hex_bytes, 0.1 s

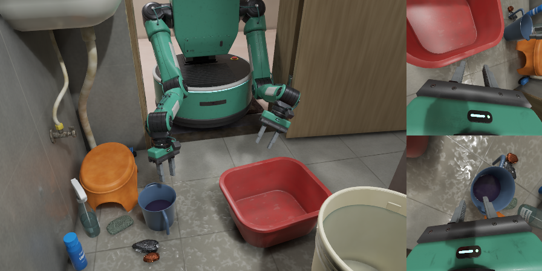R -147 769 879, 7 97 -23, -64 -13 -75, 42. L 228 732 1022, -45 80 -39, -89 -40 20, 42. Camera 950, -1 56 83, 100 2 0

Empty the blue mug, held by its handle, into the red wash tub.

7F77F18BE8008008009DF8008008008008008009D9
